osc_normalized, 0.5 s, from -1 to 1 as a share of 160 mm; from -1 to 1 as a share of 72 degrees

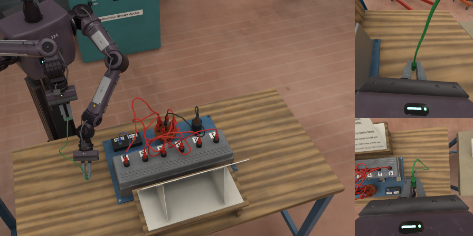R 525 -160 432, 32 -14 -94, -42 -91 -1, 12. L 562 -173 48, 59 -50 -63, -63 -77 2, 12. Base. Camera 1548 -531 1590, -47 45 -76, 68 73 1

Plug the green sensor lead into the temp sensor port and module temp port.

[-0.010, -0.021, -0.112, 0.003, -0.024, 0.262, 1.00, -0.233, 0.272, 0.212, 0.011, 0.007, -0.016, 1.00, 0.000, 0.000, 0.000]
